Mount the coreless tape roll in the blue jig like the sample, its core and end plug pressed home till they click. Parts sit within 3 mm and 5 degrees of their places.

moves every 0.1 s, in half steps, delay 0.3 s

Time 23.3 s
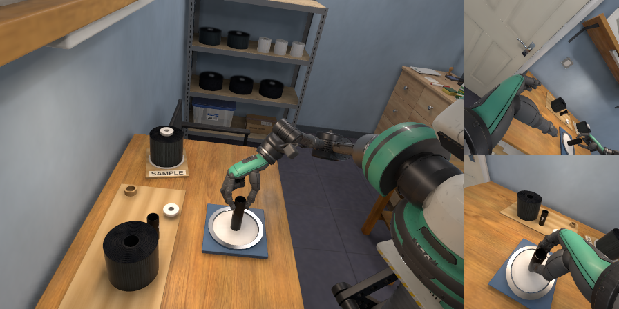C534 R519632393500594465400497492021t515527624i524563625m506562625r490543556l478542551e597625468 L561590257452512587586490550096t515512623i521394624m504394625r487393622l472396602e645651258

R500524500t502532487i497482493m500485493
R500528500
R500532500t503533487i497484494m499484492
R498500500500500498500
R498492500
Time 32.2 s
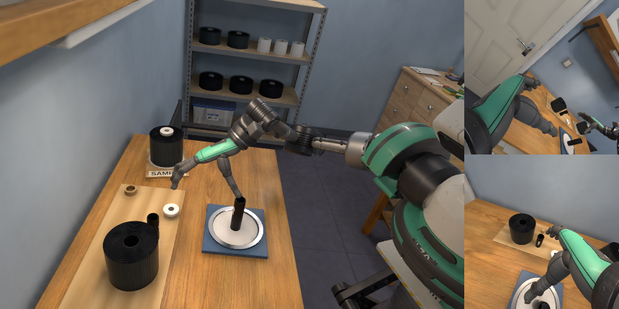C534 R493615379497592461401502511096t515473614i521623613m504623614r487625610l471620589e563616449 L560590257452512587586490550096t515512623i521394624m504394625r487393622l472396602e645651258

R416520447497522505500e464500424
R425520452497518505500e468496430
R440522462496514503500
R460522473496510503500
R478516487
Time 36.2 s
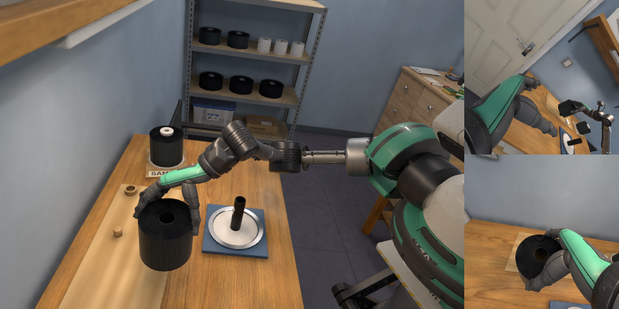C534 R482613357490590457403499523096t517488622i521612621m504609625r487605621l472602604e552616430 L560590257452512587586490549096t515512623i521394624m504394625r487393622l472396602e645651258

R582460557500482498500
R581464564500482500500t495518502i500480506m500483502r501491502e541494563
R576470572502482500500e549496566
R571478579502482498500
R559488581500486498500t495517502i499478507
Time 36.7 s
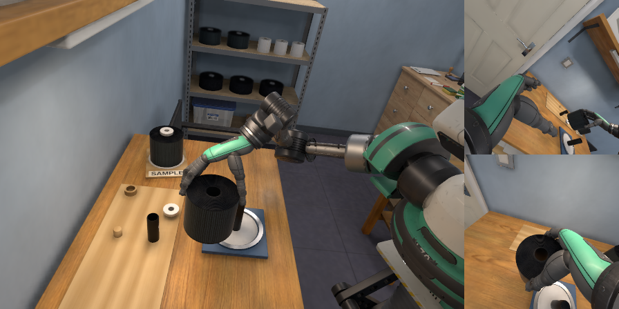C534 R503602369497590456400500507096t516488622i522612620m504609624r487605621l472602604e559615444 L560590257452512587586490549096t515512623i521394624m504394625r487393622l472396602e645651258

R546500574500488498500
R532512560e560512542
R518520540500494498500
R507518521t494516502i499476507
R499510508
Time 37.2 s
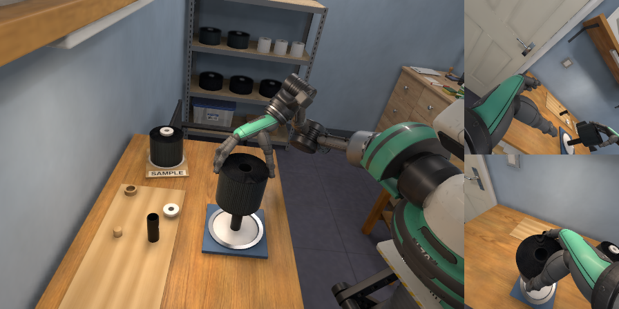C534 R519599388502590456400500494096t516487622i521614620m504609625r487605621l472602604e577614463 L561590257452512587586490549096t515512623i521394624m504394625r487393622l472396602e645651258

R500502502502500500500
hold
Rt497517502i499476506
hold
R498502502
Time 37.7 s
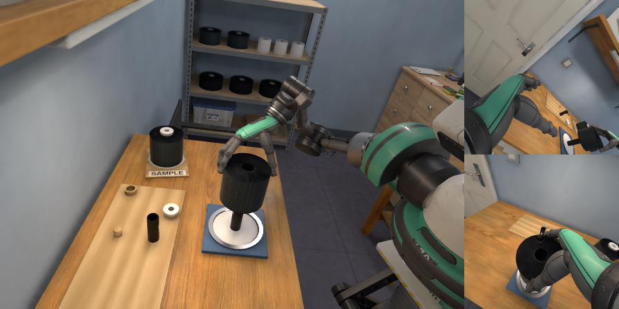C534 R520602391504590457400501493096t514486622i521613621m504609625r487605621l472602604e580617464 L560590257452512587586490550096t515512623i521394624m504394625r487393622l472396602e645651258

R499506504498500498500
R499510506
R499510504
R500508502
R500506500t498517502m501482502
R500508500
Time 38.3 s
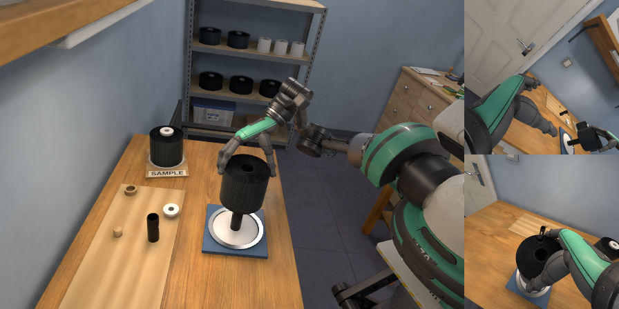C534 R520604392504590456400501493096t515486622i521612621m504609625r487605621l472602604e582619464 L560590257452512587586490550096t515512623i521394624m504394625r487393622l472396602e645651258

R500510500
R500508502
hold
hold
hold
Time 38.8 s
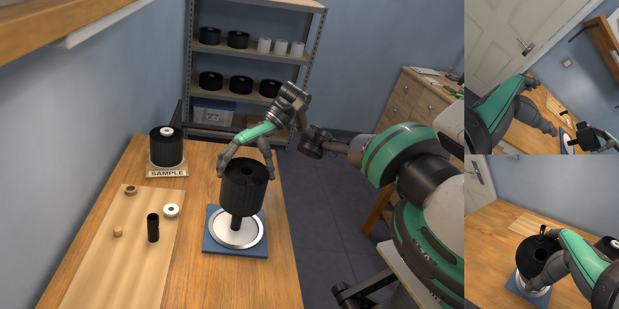C534 R520606392504590456400501493096t516486622i521612621m504609625r487605621l472602604e583620464 L560590257452512587586490550096t515512623i521394624m504394625r487393622l472396602e645651258

R502516500
R502534500
R502552500
R500560500
R500568500
R500566500e541544486
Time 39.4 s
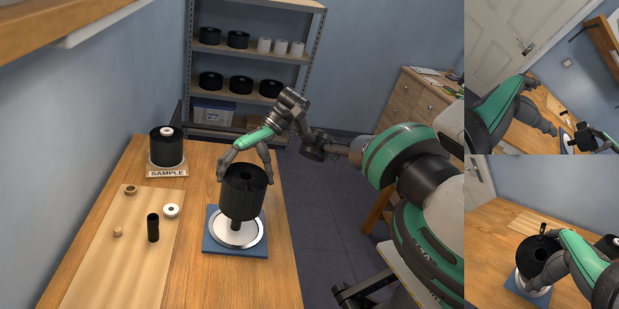C534 R520611392504590456400501493096t516486622i521612621m504609625r487605621l472602604e585623464 L560590257452512587586490550096t515512623i521394624m504394625r487393622l472396602e645651258

R500556500e535538487
R500542500
R500530500500500500500
R500518500
R500510500
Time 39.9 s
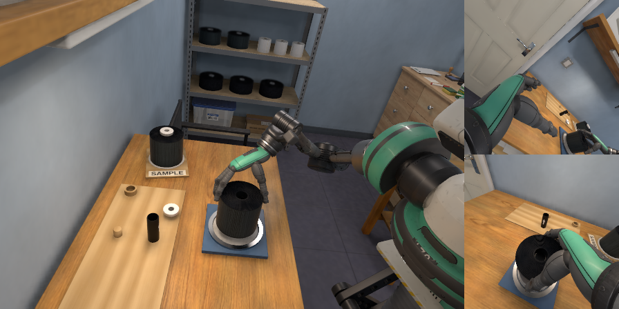C534 R520627392505590456400501492096t516486622i521612621m504609625r487605621l472602604e594633461 L560590257452512587586490550096t515512623i521394624m504394625r487393622l472396602e645651258

Rt496518502m500483502r502491502
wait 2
Rt498509502i500489504m500492501r501495501
Rt500499500i500499500m500499500r500499500
R502496500i500501500m500501500r500501500l500501500
Rt499500500i500500499m500501499r500502500l500502499
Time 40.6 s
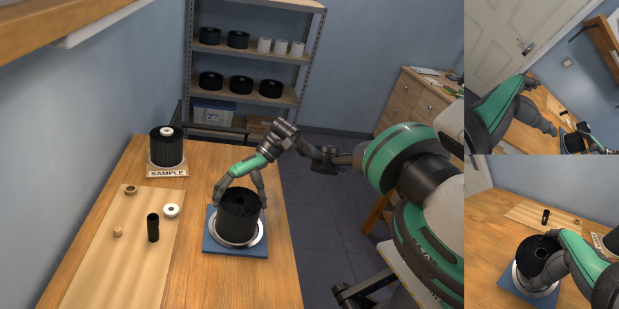C534 R520631392505590456400501492096t517485622i521613620m504609625r487605621l472602604e597635461 L560590257452512587586490550096t515512623i521394624m504394625r487393622l472396602e645651258

Rt500501501i500501499m500502499r500503500
Ri500502498m500503498r500503499l500503498
Rt500494496i500509494m500508494r500508496l500509494
R500496500t499488492i500513490m500511491r501508494l500514490
R500486502t500486490i500513489m500512490r501511492
R500474502t497491493i500508493m500507494r500508494
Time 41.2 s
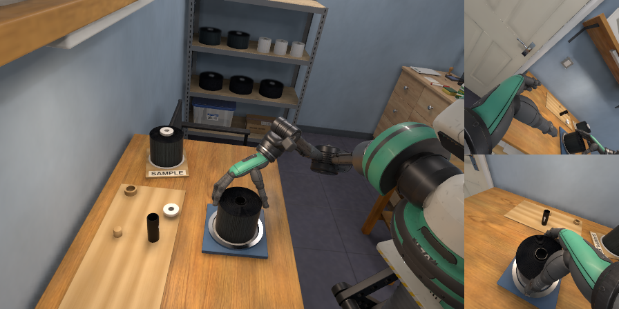C534 R520630392505590456400501492096t516482621i521615618m504612623r487609621l472603603e597635461 L560590257452512587586490550096t515512623i521394624m504394625r487393622l472396602e645651258

R500460500t499497497i500502498r500509494l499505495
R500456500i500498502l499505496
R500460500i500496503
R500472500i500496504l499504496
R502484500
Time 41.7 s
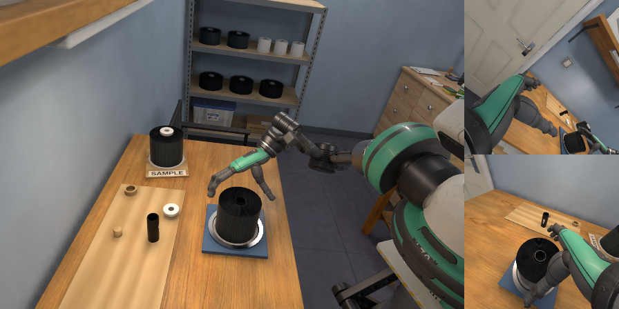C534 R520624392504590456400501492096t514469612i522629608m504625613r488623611l472616593e593631462 L560590257452512587586490550096t515512623i521394624m504394625r487393622l472396602e645651258

hold
hold
hold
Rt500501501i499499501m500499501
Rt501504503i498495504m500485503r499491504l500498502
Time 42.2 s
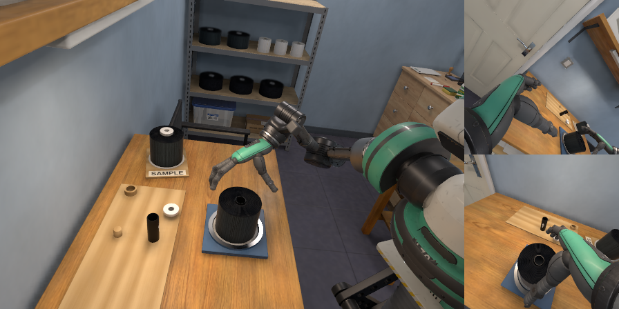C534 R520619392504590456400501492096t515469612i521624612m504625613r488625610l470621589e591628463 L560590257452512587586490550096t515512623i521394624m504394625r487393622l472396602e645651258

Rt503510507i496489508m500444497r499459506l501482513
Rt502515509i495484510m502428476r501423483l505441513
Rt500515508i496486508m503439460r503428459l508423485
Rt501510505m503471468r503457452l506440459
Rr501488473l504474460
Rt499502501m500498493l500496479
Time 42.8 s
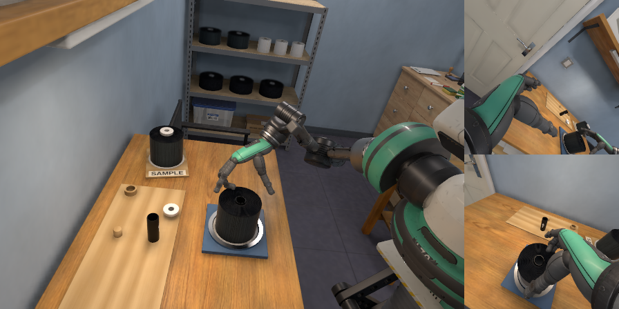C534 R520619392504590456400501492084t517483621i516610622m505553594r488552598l475564603e591629463 L560590257452512587586490550096t515512623i521394624m504394625r487393622l472396602e645651258

Rm500499495r500500498l500500494
R492492503500502500500t498511502i500495502r500500496l501501496
R483478508500504500500i499489502
R460472520500508500500t500511501i500489502l501500499e474478502
R436476531500514500500t500510499i500488500e468474500
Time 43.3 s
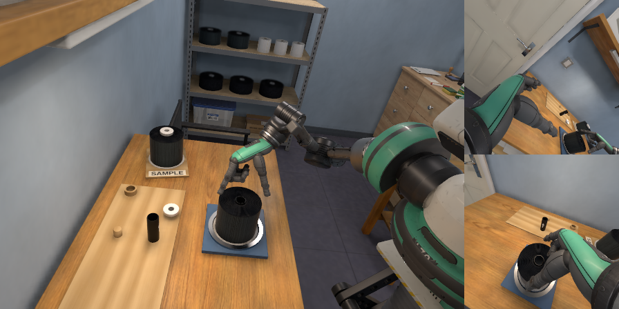C534 R520619392504590456400501493072t516488623i515606624m506544575r490540569l478539561e591629463 L560590257452512587586490550096t515512623i521394624m504394625r487393622l472396602e645651258

R413488540500518500500t500509499i500490499e467474498
R401500544500522502500t500504500i500496500m500500499r500500499e469476496
R399512544500526502500t500503500e470484490
R401524542500528502500i500499500e470496484
R404540535500528502500e471506478
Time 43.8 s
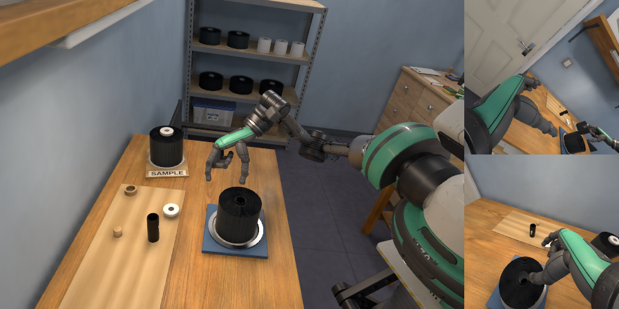C534 R505615399500590456400502503045t515506624i515588625m506544575r490540567l479539560e584623463 L560590257452512587586490550096t515512623i521394624m504394625r487393622l472396602e645651258

R409558526500526502500m500500501e476516473
R425574516500524502500e486522474
R448584503500520502500e497528478
R469578494500516502500e504530483
R485562490500512502500
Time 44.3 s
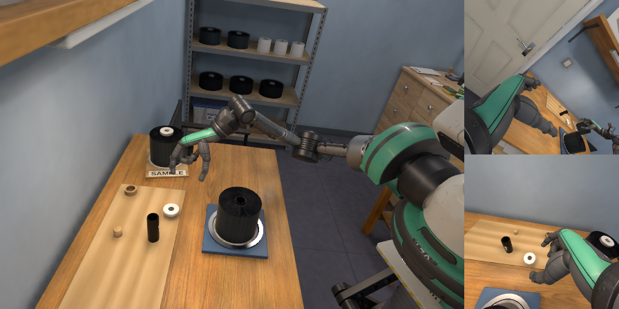C534 R480626409489590457404501527043t515507624i515586625m506544574r490540566l479539560e576623457 L560590257452512587586490550096t515512623i521394624m504394625r487393622l472396602e645651258

R493536493
R499516496
hold
hold
hold
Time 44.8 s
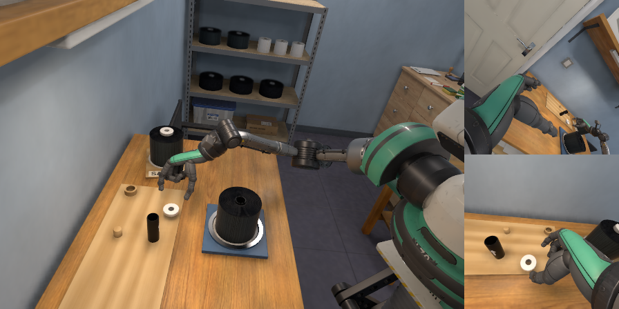C534 R475639408485590459406500535043t515507624i515586625m506544575r490540566l479539560e577628455 L560590257452512587586490550096t515512623i521394624m504394625r487393622l472396602e645651258

R496510486t500503500i500497500
R492522473t500505500i500495500
R492532471i500495500
R493532479t500504500i500495500
R498532488t500504500i500495500
R499528494i500495500
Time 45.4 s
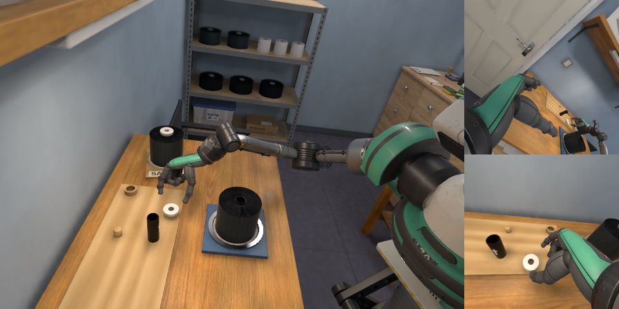C534 R474642405485590459406500535039t515510624i515584625m506544575r490540566l479539560e576629453 L560590257452512587586490550096t515512623i521394624m504394625r487393622l472396602e645651258

R500522498t500503500i500495500
R500514498t500504500i500495500
Ri500495500
R500502500t500504500i500495500
Rt500504500i500495500
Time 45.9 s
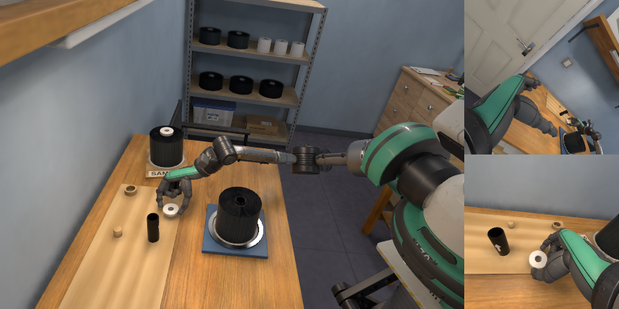C534 R473649402485590459406500535030t515515624i515576625m506544575r490540566l479539560e577631452 L560590257452512587586490550096t515512623i521394624m504394625r487393622l472396602e645651258

Rt500506499i500494499m500500499l500500499
Rt500514498i501487497m500500497r500500497l500500498
Rt501520496i502481495l501500497
Rm500500497r500500497
Rt502522495i503480495m500500497r500500497l501501497
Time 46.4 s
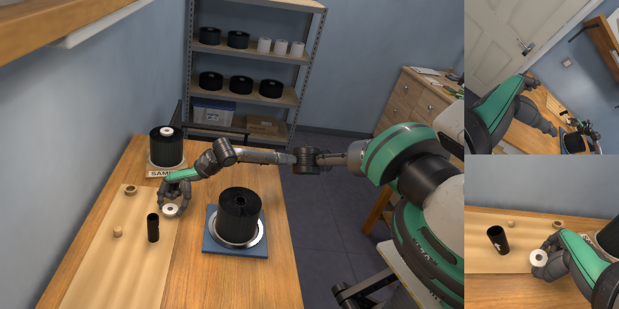C534 R473650402485590459406500535025t515518624i515572625m506544574r490540565l479539559e577631452 L560590257452512587586490550096t515512623i521394624m504394625r487393622l472396602e645651258

Rm500500497r500500497
R500490500m500500497l500500498
R502472500t501521496m500500497r500501497l500500498e494496497
R506448499500496500500e490490499
R512428498500490500500m500500497r500501497l500501498e486480504
R526416497500484500500e490472514
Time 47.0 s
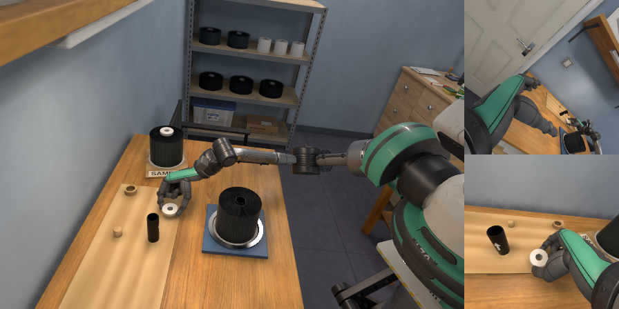C534 R473649402485590459406500535023t516520624i516571625m506544568r490539561l479540555e576631451 L560590257452512587586490550096t515512623i521394624m504394625r487393622l472396602e645651258

R541410492500482500500m500500497r500501498l500501498e494470519
R561416490500478500500e505474525
R575424486500476500500e512476529
R585436485500476500500m500501499r500502499l500501499e520480530
R590446482500476500500e524484529
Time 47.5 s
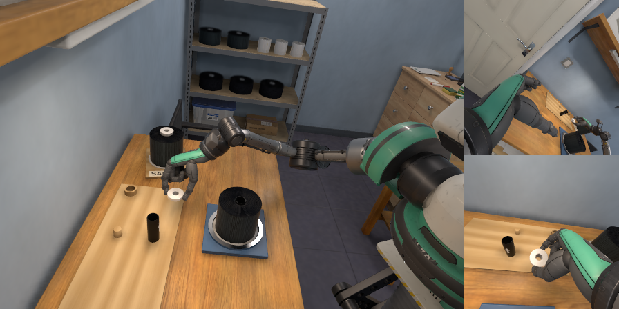C534 R480630400489590457403500525023t515520625i516572625m506544564r490541557l478541552e575625455 L560590257452512587586490550096t515512623i521394624m504394625r487393622l472396602e645651258

R596458481500476498500e530490526
R600468480502476498500e531498522
R597482483500478498500e537508517
R587502484500482498500e540520511
R565518487500488498500e537528503
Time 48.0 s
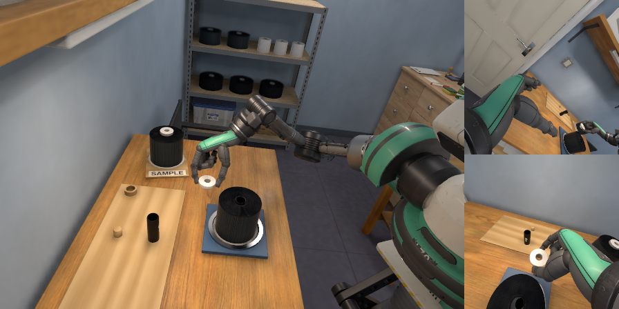C534 R502616396497590456400499505024t515520625i516572625m506545563r490543556l478542551e581622462 L560590257452512587586490549096t515512623i521394624m504394625r487393622l472396602e645651258

R537526493500492498500
R516524498
R504512499
hold
hold
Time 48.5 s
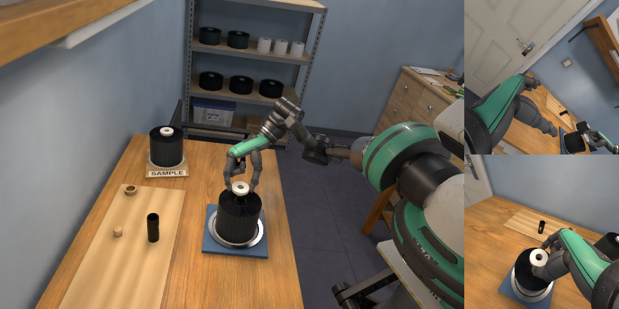C534 R518618392503590456400500493024t515520625i516572625m506545563r490543556l478542551e589628463 L561590257452512587586490550096t515512623i521394624m504394625r487393622l472396602e645651258

hold
R502502500
R502506502
R502510502
R502512502
R502512500
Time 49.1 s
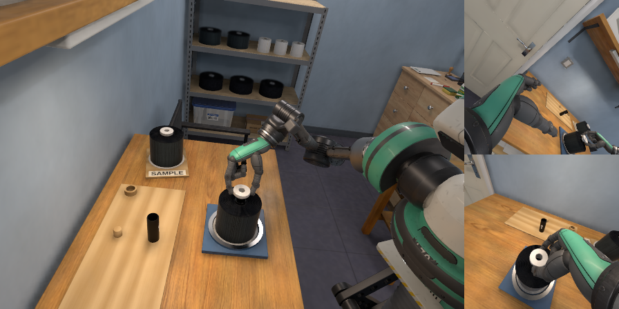C534 R519619392504590456400500493024t515520625i516572625m506545563r490543556l478542551e590628463 L560590257452512587586490550096t515512623i521394624m504394625r487393622l472396602e645651258

R502510500
R502508500
R500508500
R500510500
R500512500
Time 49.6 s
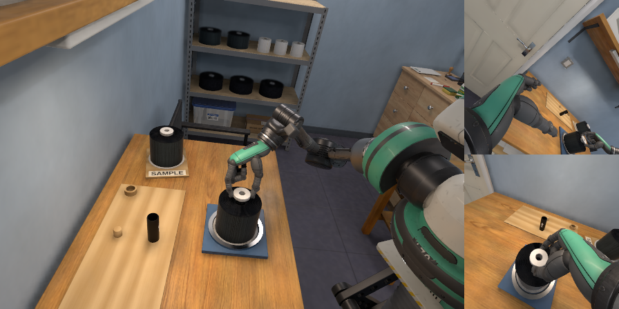C534 R519622392504590456400500493024t515520625i516572625m506545563r490543556l478542551e592630463 L560590257452512587586490550096t515512623i521394624m504394625r487393622l472396602e645651258

R500512502
hold
R500500500
hold
hold
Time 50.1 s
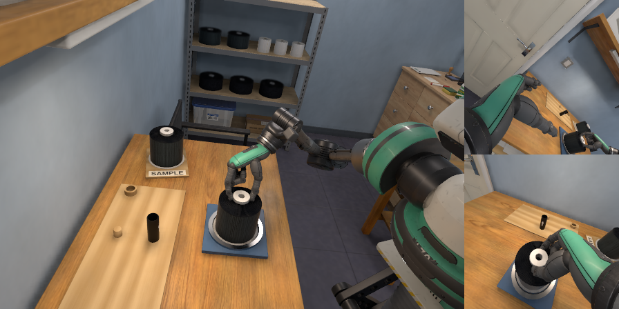C534 R519624393503590456400500493024t516520625i516572625m506545563r490543556l478542551e593631462 L561590257452512587586490550096t515512623i521394624m504394625r487393622l472396602e645651258

hold
hold
hold
R500498500t501516497i502483496
Rt500506499i500493499
Rt500499500i500501500
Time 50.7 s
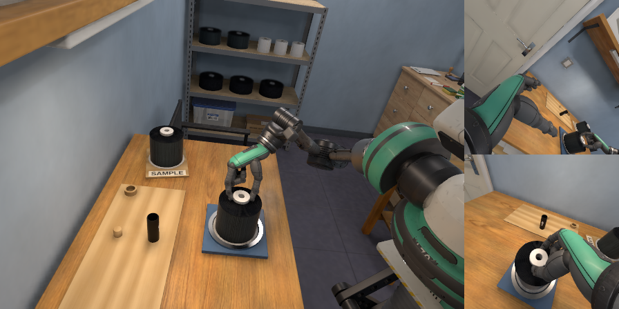C534 R519624393504590456400501493023t516520625i516572625m506545563r490543556l478542551e593630462 L560590257452512587586490550096t515512623i521394624m504394625r487393622l472396602e645651258

R500498500t500499500i500501500
Rt500499500i500502500
Rt500498500i500502500
R500498500t500496500i500505500m500500501r500500501l500500501
R500496500m500499505r500500503l501498504
R500486500506496497500t499498500i500503500m500498507r500499503l501497504
R498478502511496492500t499500500m500498508r500498507l500499504
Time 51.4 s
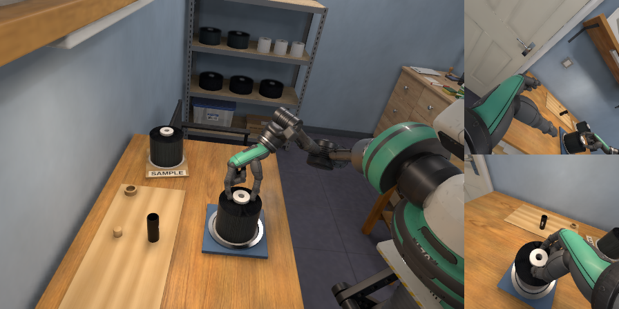C534 R519624393504590456400500493028t516517625i515575626m506545563r490543556l478542551e593630462 L560590257452512587586490550096t515512623i521394624m504394625r487393622l472396602e645651258

R497476505513496490500m500500506r500499504l500500502
R497484506511496490500m500501504r499500504l500500502
R499492504507496495500r500500502
Rr500500502l500500502
Rm500500501r500500502
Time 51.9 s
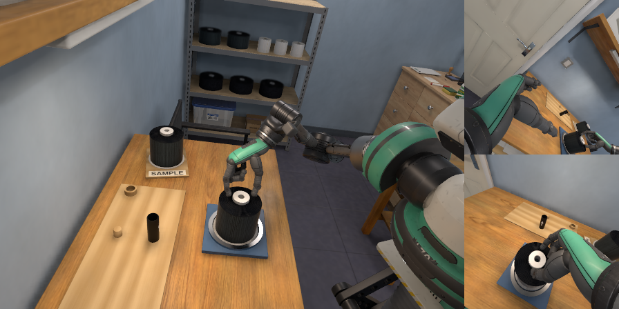C534 R519620393508592462401505491031t515514625i515579626m506543572r490541562l478540555e588624464 L560590257452512587586490550096t515512623i521394624m504394625r487393622l472396602e645651258

Rr500500502l501500502
Rr500499501
Rt502517500i505489500
Rt502520500i505491501
Ri505491501
Ri502491500
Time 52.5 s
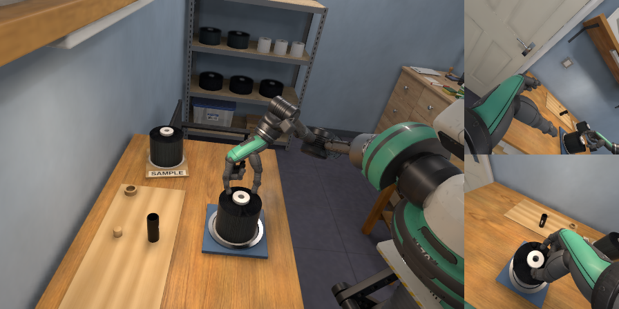C534 R519619394511593465401508489032t515515625i515579626m506544574r490541566l479539558e586621465 L560590257452512587586490550096t515512623i521394624m504394625r487393622l472396602e645651258

Ri500491499
Ri500493499
Rt500501500
hold
hold
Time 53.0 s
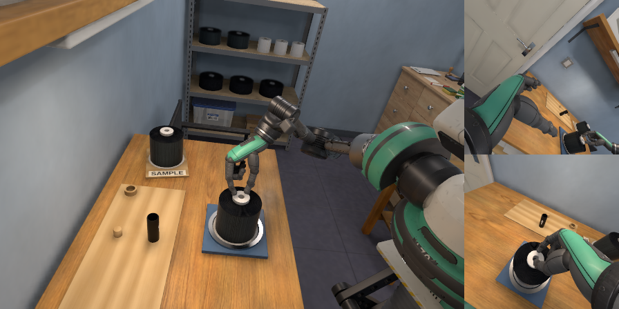C534 R519619394511593465401508489004t517534625i521562626m506544574r490540566l479539559e586621465 L560590257452512587586490550096t515512623i521394624m504394625r487393622l472396602e645651258

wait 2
R500504500
R500510500
R500514500
R500514500
R500518500
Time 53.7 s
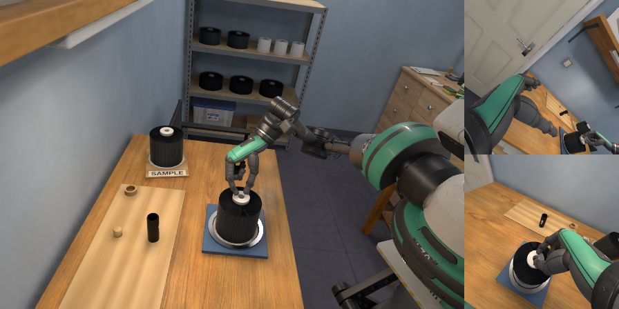C534 R519620394511593465401508489002t517535625i521561626m506544574r490540566l479539559e587622465 L560590257452512587586490550096t515512623i521394624m504394625r487393622l472396602e645651258

R500524500t498501499i499501499
R498528500
R498530500t497502499i498502500
R498532498t496501499
R498532498t494502500
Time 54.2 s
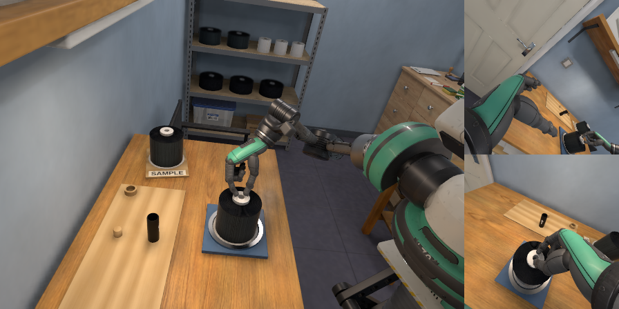C534 R519621394510593464401506489002t518535624i521561625m506544574r490540566l479539559e588622465 L561590256452512587586490550096t515512623i521394624m504394625r487393622l472396602e645651258

hold
Rt495501500i501500501
Rt493501501i501498501
Ri501496501
Rt490502501
R500524498t495501500i500499500
R500506498t500500499i500501499
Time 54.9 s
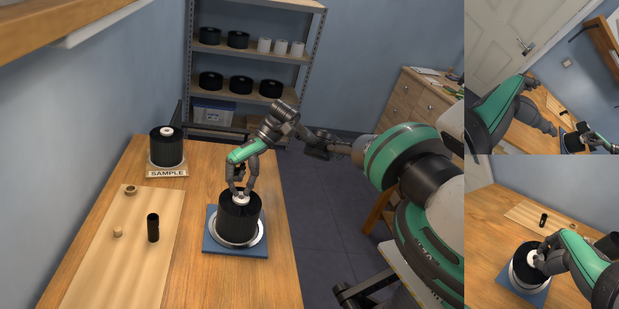C534 R519621394509593464401506490002t519535625i521560625m506544574r490540566l479539559e588623465 L561590256452512587586490550096t515512623i521394624m504394625r487393622l472396602e645651258

R500482500t500498499i500502499
R501454506500500500500t500497499i500503499
R502436528492502503500t499492499i499507500
R506442556485504506500t497487500i497513501l500500501e516520496
R504454576481504507500t497483500i497517501e527546488
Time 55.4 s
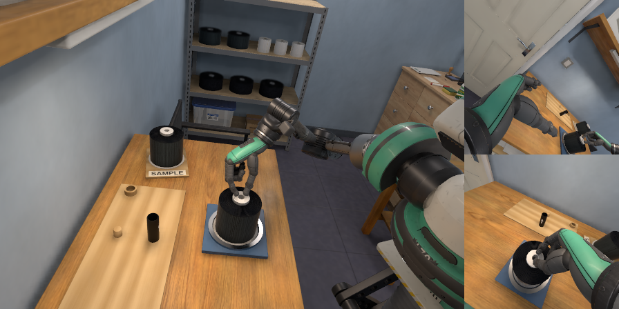C534 R518619394511593464401508489002t519535625i522560625m506544574r490540566l479539559e586619466 L560590257452512587586490550096t515512623i521394624m504394625r487393622l472396602e645651258

R503464582480504505500t498481500i496519500
R502468572482502504500t498481500i496518500
R503476554486502504500i497511500
R502486532492502503500
R502494514
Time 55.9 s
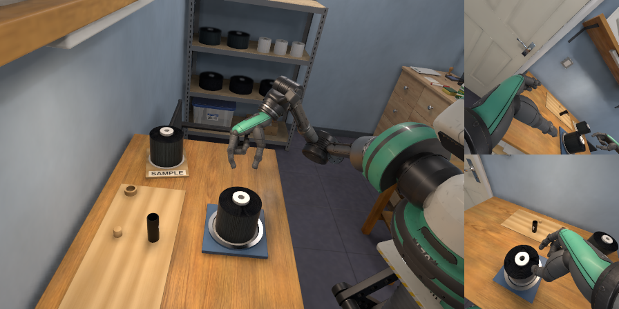C534 R519606409505587452400502492033t516514624i518581626m506544574r490540566l479539559e590627464 L560590257452512587586490550096t515512623i521394624m504394625r487393622l472396602e645651258

hold
hold
hold
hold
hold
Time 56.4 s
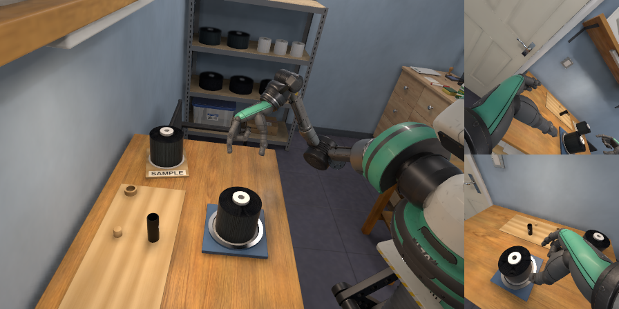C534 R520603415503585447400500493048t515504625i516589626m506544574r490540566l479539559e591629463 L560590257452512587586490550096t515512623i521394624m504394625r487393622l472396602e645651258

hold
hold
hold
hold
hold
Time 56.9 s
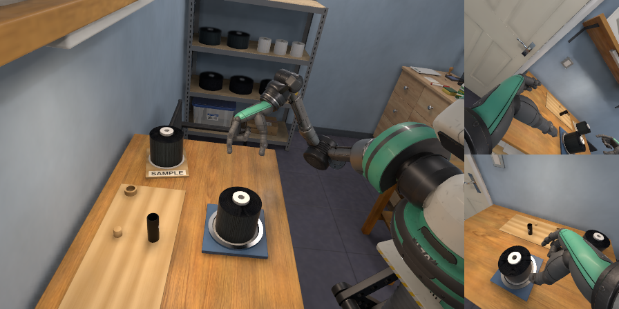C534 R520603415503585447400500493048t515504625i516589626m506544574r490540566l479539559e591629463 L560590257452512587586490550096t515512623i521394624m504394625r487393622l472396602e645651258

hold
hold
hold
hold
hold
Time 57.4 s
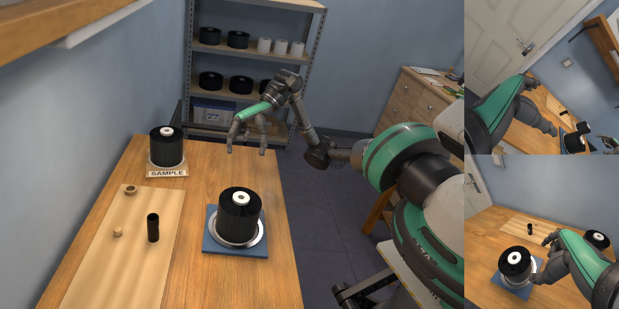C534 R520603415503585447400500493048t515504625i516589626m506544574r490540566l479539559e591629463 L560590257452512587586490550096t515512623i521394624m504394625r487393622l472396602e645651258

done
